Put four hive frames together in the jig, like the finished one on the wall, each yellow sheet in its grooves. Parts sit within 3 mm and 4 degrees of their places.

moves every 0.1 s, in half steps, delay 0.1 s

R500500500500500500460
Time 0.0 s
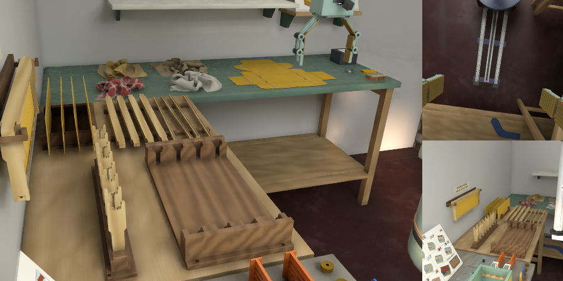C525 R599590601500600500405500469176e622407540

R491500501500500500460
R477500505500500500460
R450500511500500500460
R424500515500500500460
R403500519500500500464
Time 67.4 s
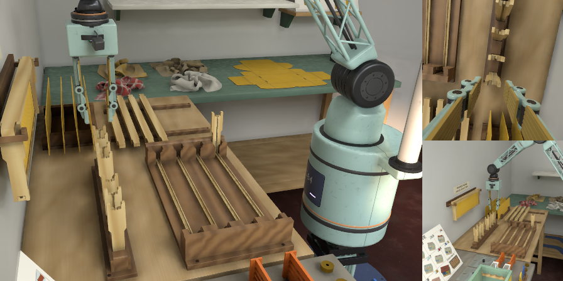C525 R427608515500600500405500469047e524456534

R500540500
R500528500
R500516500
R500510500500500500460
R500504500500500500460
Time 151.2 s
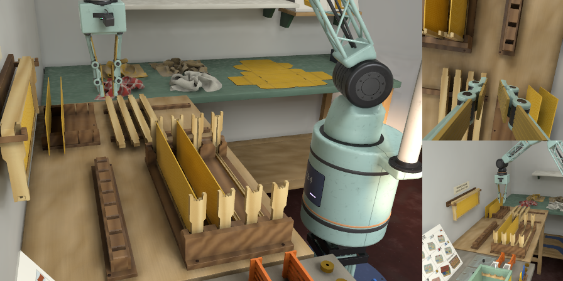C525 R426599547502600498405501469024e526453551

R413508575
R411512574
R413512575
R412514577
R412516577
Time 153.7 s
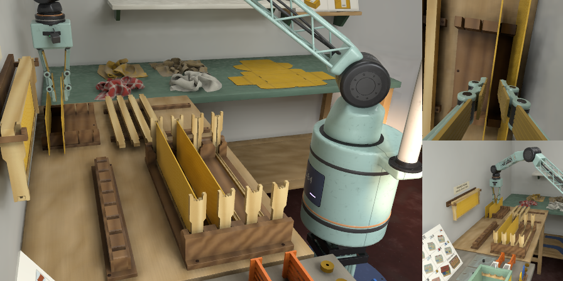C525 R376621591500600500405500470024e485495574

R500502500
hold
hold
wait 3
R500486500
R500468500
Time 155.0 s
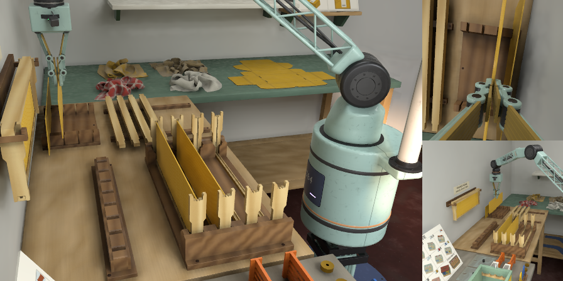C525 R376606591499600500405500470001e489489573

R563446453
R580452442
R588460436499500497500
R592468435
R593472433
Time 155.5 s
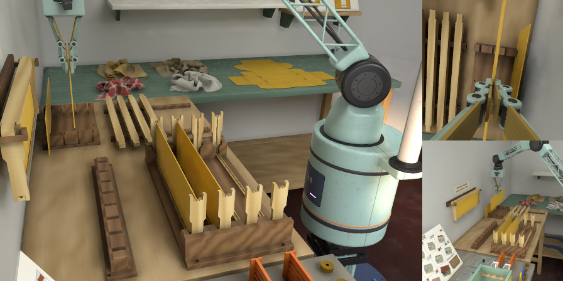C525 R392593579498600501405498470001e505470566

R593474433
R593478433
R593480433
R591482433
R593482433
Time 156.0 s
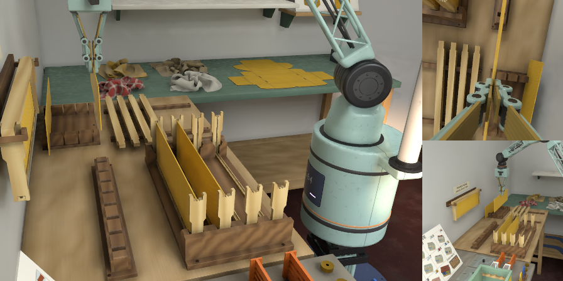C525 R416587561498600501405498470001e525454557

R593482431
R593484431
R591486433
R593488433
R595488432496500494500
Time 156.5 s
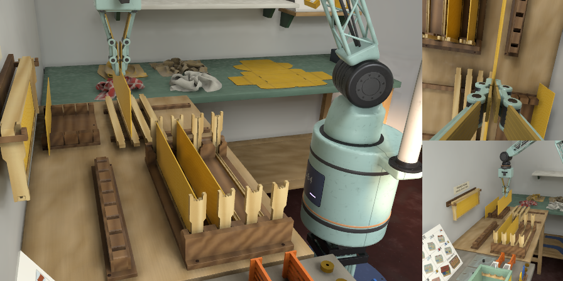C525 R440583543498600501405498470001e545442549

R593488431
R593488433
R593488431
R593488431
R592490431
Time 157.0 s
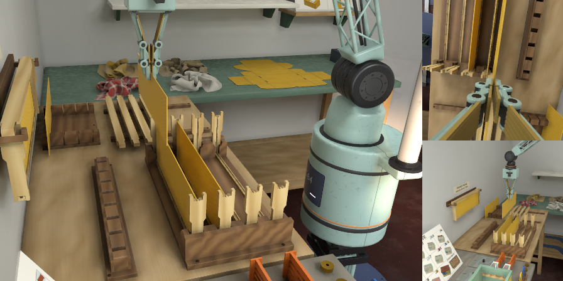C525 R464580525499600500405499470001e565435544

R592490431
R592492431
R593492431
R593496431
R593498431
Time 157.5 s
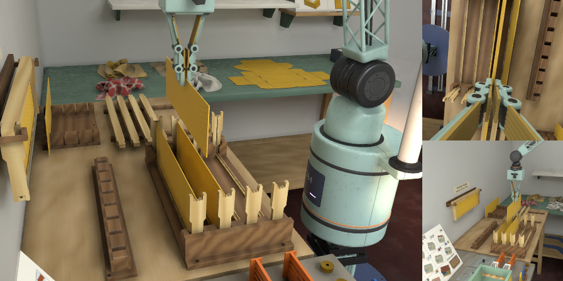C525 R488578507498600501405499470001e583430541

R588502436
R578506441
R555514459
R531518476
R512514489
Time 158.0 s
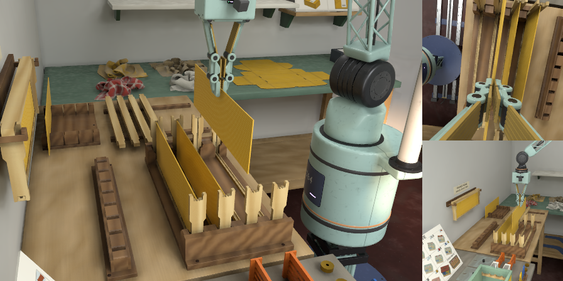C525 R509579491498600501405499470001e594428541

R501504496497500497500
hold
hold
R499512497
R501522498
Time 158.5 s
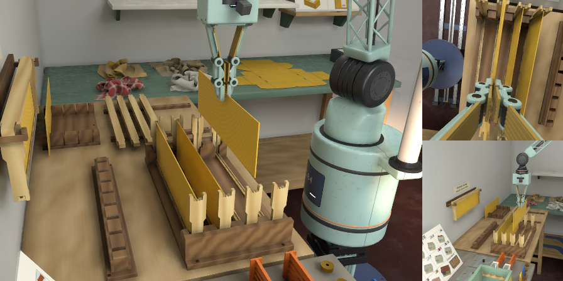C525 R510580490501600498405500470001e593428540

R500528500
R501524503
R499518502
R499512504
R499510504
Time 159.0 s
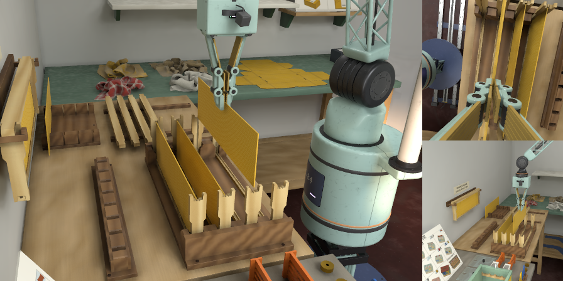C525 R510586490501600499405500470001e590429538

R497514501
R501520498
R501524496
R504528495502500501500
R501526496
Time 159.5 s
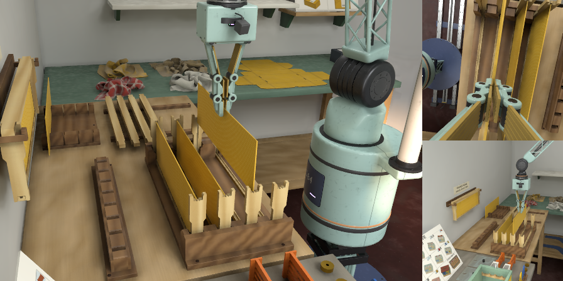C525 R510591490501600499405500470001e587430537

R501516498501500503500
R500504500
hold
hold
R500500500501500498500
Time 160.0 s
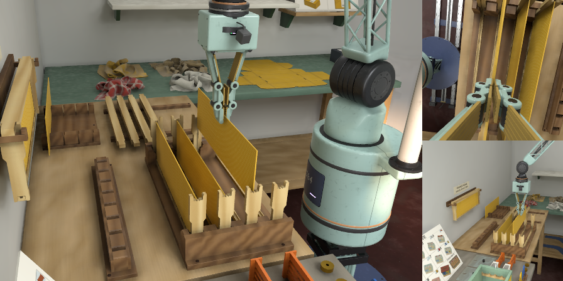C525 R510595490499600500405499470001e585430535

hold
hold
hold
R500512500
R500526500
